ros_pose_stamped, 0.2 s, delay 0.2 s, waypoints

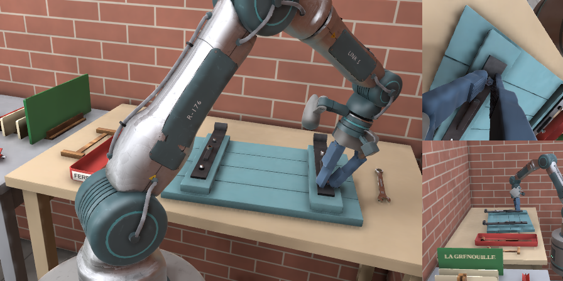R 410 -328 58, -10 29 -95, -31 90 31, 12. Base. Camera -460 -280 518, 88 23 -41, 27 -96 4
pose: {position: {x: 0.4096, y: -0.3276, z: 0.0575}, orientation: {x: 0.163, y: -0.974, z: -0.155, w: 0.023}}
gripper: {position: 0.0116}
base: {forward: 0.0000, left: 0.0000, turn_left: 0.000}

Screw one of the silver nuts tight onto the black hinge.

pose: {position: {x: 0.4134, y: -0.3265, z: 0.0535}, orientation: {x: -0.245, y: -0.957, z: -0.153, w: -0.040}}
gripper: {position: 0.0084}
base: {forward: 0.0000, left: -0.0010, turn_left: 0.000}
